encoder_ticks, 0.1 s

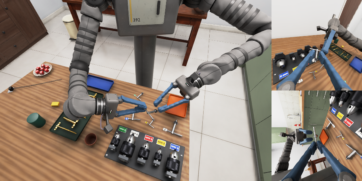R joints 36 23 -24 87 -115 108 -21, 520 -40 162, -18 90 -39, 26 -34 -90, 1. L joints 66 55 -91 118 33 -6 -139, 528 26 177, 45 -85 -27, -88 -47 4, 14. Camera 817 -55 667, -61 -2 -80, 2 100 -4
2459,2305,1777,3043,735,3276,1813,1,2803,2671,1012,3392,2422,1976,472,14

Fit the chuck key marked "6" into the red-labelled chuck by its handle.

2536,2322,1707,3010,704,3299,1745,0,2800,2690,1032,3419,2447,1849,529,54
